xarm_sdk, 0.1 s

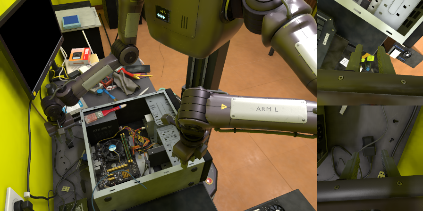R 463 -329 54, 1 -1 -100, 97 -23 1, 40. L 301 218 268, 0 0 -100, -100 1 0, 27. Base. Camera 635 401 901, -51 -47 -72, -67 74 0
right.set_servo_cartesian([463.0, -328.6, 53.5, 179.2, 0.3, 76.9])
right.set_gripper_position(305)
left.set_servo_cartesian([300.6, 218.3, 268.0, 179.9, 0.1, -90.4])
left.set_gripper_position(209)
base.move(0.0, 0.0, 0.0)

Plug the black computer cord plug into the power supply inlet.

right.set_servo_cartesian([459.0, -337.8, 30.5, 179.9, -0.2, 77.4])
right.set_gripper_position(282)
left.set_servo_cartesian([301.4, 217.3, 268.0, 179.9, 0.1, -90.4])
base.move(0.1, 0.0, 0.0)
